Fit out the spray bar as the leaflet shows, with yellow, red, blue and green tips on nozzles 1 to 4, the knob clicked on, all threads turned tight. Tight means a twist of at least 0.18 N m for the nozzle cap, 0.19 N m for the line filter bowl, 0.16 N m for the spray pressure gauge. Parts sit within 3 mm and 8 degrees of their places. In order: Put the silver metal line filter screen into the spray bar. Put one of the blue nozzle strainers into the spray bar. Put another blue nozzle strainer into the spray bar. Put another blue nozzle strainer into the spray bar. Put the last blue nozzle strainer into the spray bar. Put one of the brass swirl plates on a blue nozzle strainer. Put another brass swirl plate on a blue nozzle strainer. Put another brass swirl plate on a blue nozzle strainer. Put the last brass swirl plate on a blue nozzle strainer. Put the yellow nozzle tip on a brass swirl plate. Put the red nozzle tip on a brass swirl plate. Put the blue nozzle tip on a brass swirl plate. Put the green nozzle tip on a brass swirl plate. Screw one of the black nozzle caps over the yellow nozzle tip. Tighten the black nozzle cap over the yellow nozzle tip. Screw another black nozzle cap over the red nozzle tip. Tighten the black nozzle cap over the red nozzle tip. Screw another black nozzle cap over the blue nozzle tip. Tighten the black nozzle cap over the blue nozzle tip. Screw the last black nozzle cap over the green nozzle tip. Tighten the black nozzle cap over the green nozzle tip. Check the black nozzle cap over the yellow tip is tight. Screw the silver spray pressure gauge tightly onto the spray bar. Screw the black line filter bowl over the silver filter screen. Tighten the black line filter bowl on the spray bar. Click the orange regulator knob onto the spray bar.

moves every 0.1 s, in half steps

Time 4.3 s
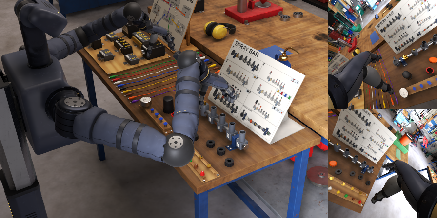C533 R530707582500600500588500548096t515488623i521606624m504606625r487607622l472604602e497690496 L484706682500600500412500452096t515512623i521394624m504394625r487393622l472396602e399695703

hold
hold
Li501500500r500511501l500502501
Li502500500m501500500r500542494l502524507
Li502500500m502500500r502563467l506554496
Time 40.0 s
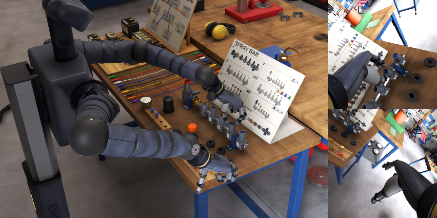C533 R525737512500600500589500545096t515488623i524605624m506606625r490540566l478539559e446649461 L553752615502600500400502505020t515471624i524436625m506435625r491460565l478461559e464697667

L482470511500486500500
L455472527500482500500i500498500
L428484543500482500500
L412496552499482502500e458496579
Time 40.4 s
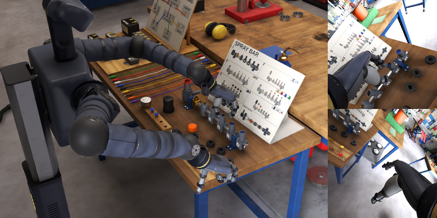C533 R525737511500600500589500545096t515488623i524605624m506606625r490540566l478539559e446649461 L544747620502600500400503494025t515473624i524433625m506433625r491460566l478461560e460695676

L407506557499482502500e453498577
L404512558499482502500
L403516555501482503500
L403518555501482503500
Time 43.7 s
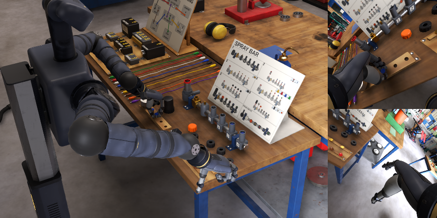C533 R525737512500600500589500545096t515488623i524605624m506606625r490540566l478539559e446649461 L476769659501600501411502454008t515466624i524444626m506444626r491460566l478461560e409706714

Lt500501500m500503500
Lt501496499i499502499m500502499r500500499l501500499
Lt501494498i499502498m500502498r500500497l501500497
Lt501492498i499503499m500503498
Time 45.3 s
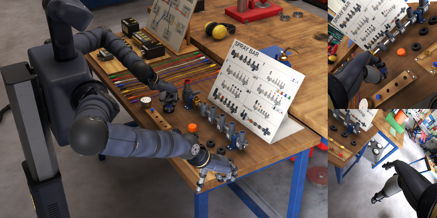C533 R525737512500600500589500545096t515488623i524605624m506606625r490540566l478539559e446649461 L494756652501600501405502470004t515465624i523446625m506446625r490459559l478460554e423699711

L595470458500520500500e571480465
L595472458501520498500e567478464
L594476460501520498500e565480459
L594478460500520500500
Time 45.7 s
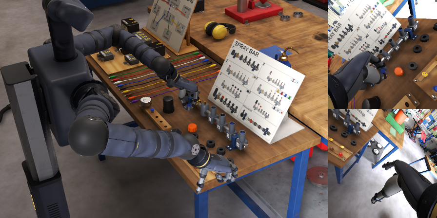C533 R525737512500600500589500545096t515488623i524605624m506606625r490540566l478539559e446650461 L514750643501600501401501485004t515465624i523446625m506446625r490459559l478460554e438694702

L597478459498520499500
L597480459499520497500
L593488462501520498500
L586494464501518498500
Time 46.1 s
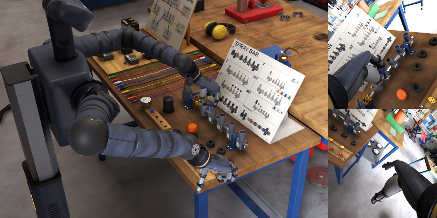C533 R525737512500600500589500545096t515488623i524605624m506606625r490540566l478539559e446649461 L535746634501600500400501500004t515465624i523446625m506446625r490459559l478460554e451692690

L564502473499512497500
L537510485
L515512494
hold
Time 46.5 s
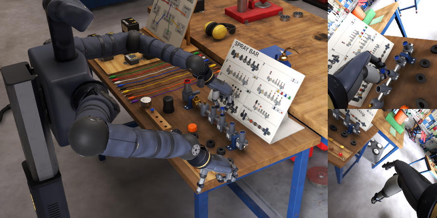C533 R525737512500600500589500545096t515488623i524605624m506606625r490540566l478539559e446649461 L545747630501600500400501506004t515465624i523446625m506446625r490459559l478460554e457694683

L499502502
L499500502
hold
hold
hold
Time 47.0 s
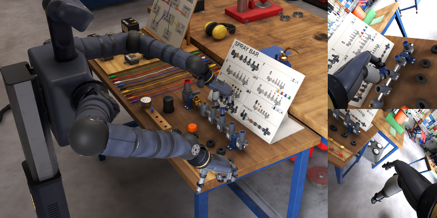C533 R525737512500600500589500545096t515488623i524605624m506606625r490540566l478539559e446650461 L545747630502600500400502506004t515465624i523446625m506446625r490459559l478460554e456694683

L500508500e500496500
L502516501
L504520501
L502520501t500495499i500502500m500501500
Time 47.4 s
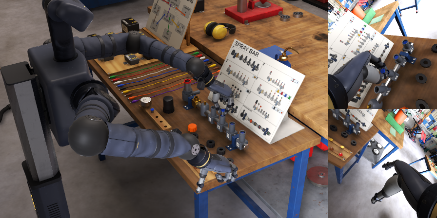C533 R525737512500600500589500545096t515488623i524605624m506606625r490540566l478539559e446649461 L545750630502600500400502506004t515465624i523446625m506446625r490459559l478460554e457694683

Lt500498500i500501500
L499502502t500501500i500499500m500499500
Lt500502500i500498500m500498500
Lt500503500i500497500m500496500
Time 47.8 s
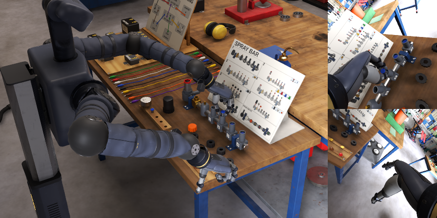C533 R525737512500600500589500545096t515488623i524605624m506606625r490540566l478539559e446649461 L545751630502600500400502506007t515467625i524444626m506445625r490459559l478460554e457695682

Lt500504500i500496500m500495500
Lt500507500i500492500m500490501r500500502l500500502
Lt500505500m500490501r500502503l500500503
Lt500501499m500494500r500502503l500500503
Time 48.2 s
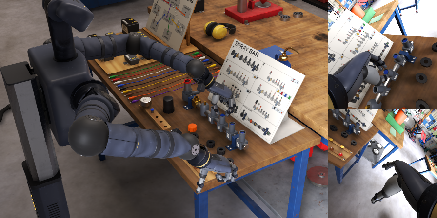C533 R525737512500600500589500545096t515488623i524605624m506606625r490540566l478539559e446649461 L545752631502600500400502506022t515473625i524437626m506436626r490460561l478460556e457695682

Lt500498500m500499500r500501503
Lm500502500l500500502
Lr500500502
hold
Lr500499501l501501501
Lr500499501l501501501
L498498499t500502500i500498500m500497500
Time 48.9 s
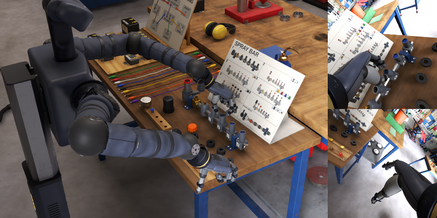C533 R525737512500600500589500545096t515488623i524605624m506606625r490540566l478539559e446649461 L545751631502600500400502506021t515471625i524435626m506436625r490460565l479460559e457695682

L493484502502492501500
L484472509502486501500m500498500
L459472522500482500500
L431480535500482500500
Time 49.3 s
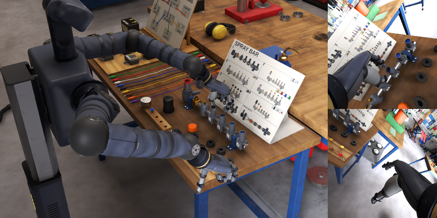C533 R525737512500600500589500545096t515488623i524605624m506606625r490540566l478539559e446649461 L541747633502600501400502497025t515473625i524434626m506433625r490460566l479461559e455693686

L414490547500482500500e448492565
L407498550499482502500e442494565
L405506550499482502500e436500563
L403512547499484502500e434502558
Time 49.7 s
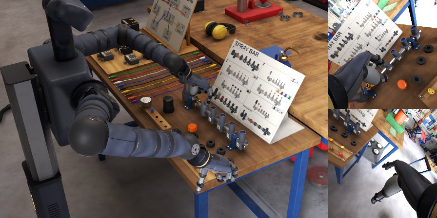C533 R525737512500600500589500545096t515488623i524605624m506606625r490540566l478539559e446649461 L522746643502600500401502483025t515473625i524434626m506433625r490460566l479461559e442692699

L403516547499484502500
L405518550499482502500
L405520550501482503500
L405522550501482503500
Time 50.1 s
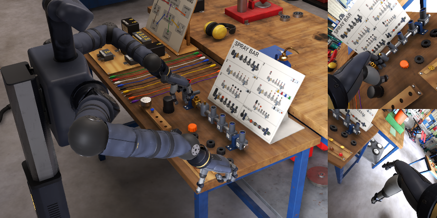C533 R525737512500600500589500545096t515488623i524605624m506606625r490540566l478539559e446650461 L501749653502600501404502471025t515473625i524434626m506433625r490460566l479461559e426694710

L407528548499482502500e418510535
L408530547499482502500e417506531
L410534545500482500500e418508523
L417540544502484501500
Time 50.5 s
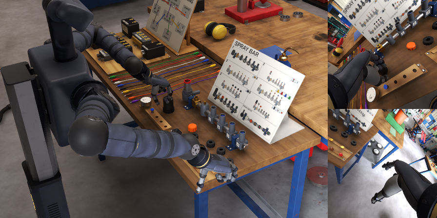C533 R525737512500600500589500545096t515488623i524605624m506606625r490540566l478539559e446650461 L481756663502600501409502458025t515473625i524434626m506433625r490460566l479461559e408696716

L438542532
L462538519499498502500
L482524509
hold
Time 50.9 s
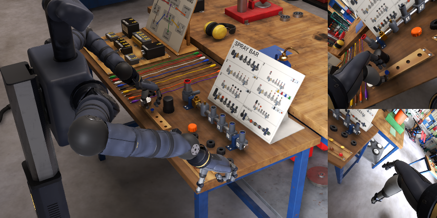C533 R525737512500600500589500545096t515488623i524605624m506606625r490540566l478539559e446649461 L472763668502600501411502455025t515473625i524434626m506433625r490460566l479461559e398698718

hold
hold
hold
L500512500
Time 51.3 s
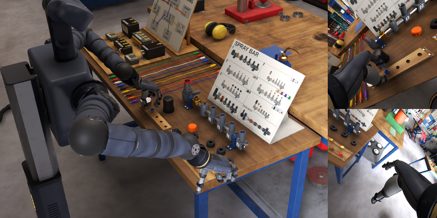C533 R525737512500600500589500545096t515488623i524605624m506606625r490540566l478539559e446649461 L472763668502600501411502455025t515473625i524434626m506433625r490460566l479461559e398698718

L500524500
L500528500500498500500
L500526500
L500516500
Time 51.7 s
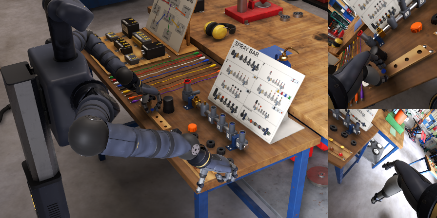C533 R525737512500600500589500545096t515488623i524605624m506606625r490540566l478539559e446649461 L472769668501600501411502454025t515473625i524434626m506433625r490460566l479461559e398701717

hold
hold
Lt500494500i500506500m500504500
Li500507500m500505500
Lt500494500i500507500m500505500
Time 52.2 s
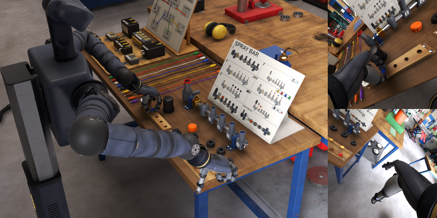C533 R525737512500600500589500545096t515488623i524605624m506606625r490540566l478539559e446649461 L472769668501600501411502454017t515469625i524438626m506436625r490460566l479461559e398702717

Lt500499500i500507500m500505500
Li500507500m500505500
Li500508499m500506500
Lm500506500
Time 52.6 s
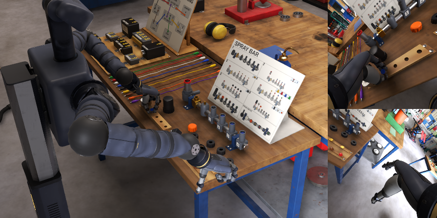C533 R525737512500600500589500545096t515488623i524605624m506606625r490540566l478539559e446649461 L472769668501600501411502454009t515469625i524447626m506443626r490460566l479461559e398702717

Li499503499m500506499
Lt501495499i499502499m500501499
Lt501491498i499503499m500501499r500500499l500500499
Lt501492498r500500497l500500497
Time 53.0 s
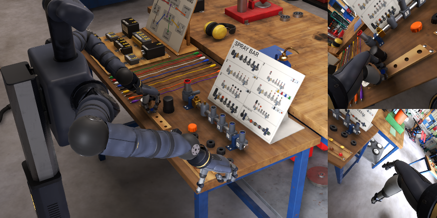C533 R525737512500600500589500545096t515488623i524605624m506606625r490540566l478539559e446649461 L472769668501600501411502454006t515467625i524448626m507445626r490460565l479461559e398701717

Li499504499m500503499
L498500499t500496499r500500497l500500498
Lr500499498l500499498
hold
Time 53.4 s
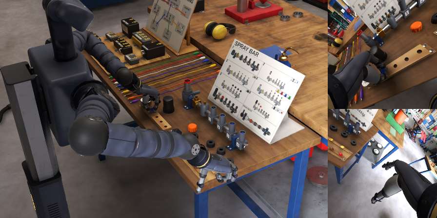C533 R525737512500600500589500545096t515488623i524605624m506606625r490540566l478539559e446649461 L472769668502600501411502454005t515466624i524448626m507445626r490460562l478460556e398702717

hold
hold
L500476500500508500500
L504452499500518500500e486466510
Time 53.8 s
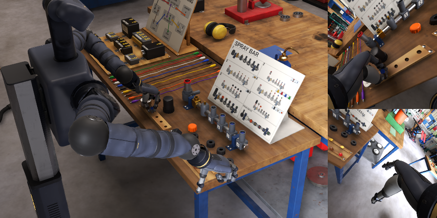C533 R525737512500600500589500545096t515488623i524605624m506606625r490540566l478539559e446649461 L472766668501600501410502457005t515466624i524449626m507445626r490459561l478460555e398701717

L524440491500522500500e506464506
L548442483500520500500e536470500
L575446473500520500500e564476492
L593452469500520500500e582478484
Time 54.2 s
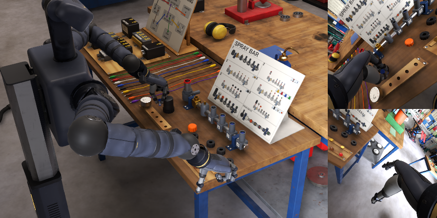C533 R525737512500600500589500545096t515488623i524605624m506606625r490540566l478539559e446649461 L484754664501600501404502472004t515466624i524449626m507445626r490459561l478460555e404694718

L601458465500520500500
L602462463500520500500
L602468463500520500500
L603472464499520497500t500495499m499503498r500500499
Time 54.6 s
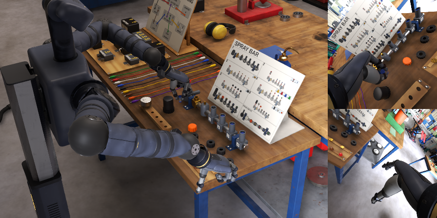C533 R525737512500600500589500545096t515488623i524605624m506606625r490540566l478539559e446649461 L503747657501600501401501485004t515466624i524449626m507445626r490459561l478460555e423690712

L605476464499520497500e578482459
L603482464501520498500t500494498r500499498l500500499
L603490464501520498500
L596500465501518498500
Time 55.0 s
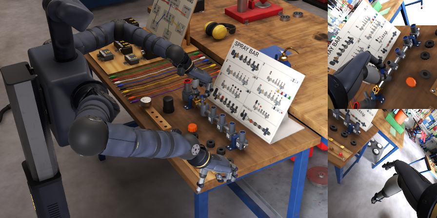C533 R525737512500600500589500545096t515488623i524605624m506606625r490540566l478539559e446650461 L529743648501600500400501502004t514466624i524449626m506445625r490458559l478459554e440688702

L570516475501512498500
L541528486
L516522497
L504508501t501496499
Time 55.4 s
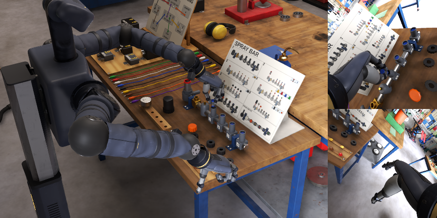C533 R525737512500600500589500545096t515488623i524605624m506606625r490540566l478539559e446650461 L537747646502600501400502506004t514466624i524449626m506445625r490458559l478460554e447690695

hold
Lr499500501
hold
Lt500496499
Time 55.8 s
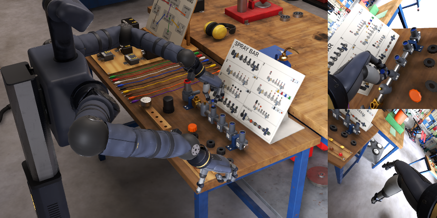C533 R525737512500600500589500545096t515488623i524605624m506606625r490540566l478539559e446650461 L537747645502600501400502506004t515466624i524449626m506445625r490458560l478460554e447690695

hold
hold
L500508500
L503516499
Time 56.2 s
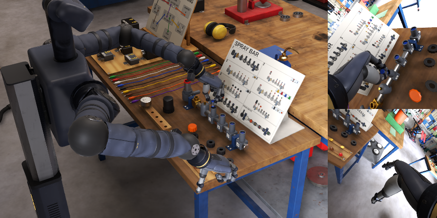C533 R525737512500600500589500545096t515488623i524605624m506606625r490540566l478539559e446650461 L537748646502600501400502506004t514466624i524449626m506445625r490458560l478460554e447691695

L504520499497500501500
L502518501t500497499i499502499m500502499
L500512500t500499500i500501500m500501500
Lt500501500i500499500m500499500
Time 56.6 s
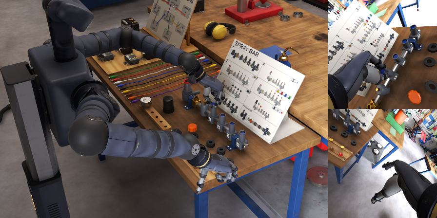C533 R525737512500600500589500545096t515488623i524605624m506606625r490540566l478539559e446650461 L537751645502600499400502506004t514467624i524450626m506445625r490458560l478460554e447693695

Lt500502500i500497500m500498500
Lt500503500i500496500m500496500
Lt501504500i501491501m500495500
Lt501505500i502482500m500491501r500500502l500500502
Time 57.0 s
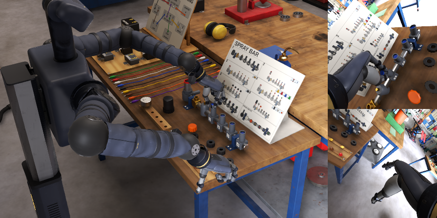C533 R525737512500600500589500545096t515488623i524605624m506606625r490540566l478539559e446650461 L537751645502600500400502506011t514471624i523449626m506441625r490458560l478460554e447693695

Lt501501500i502480500m500491501r500502503
Lt500498500i501479498m500496500r500501504
Lt500498500i500495499r500501503l500500502
Li499503500m500501500
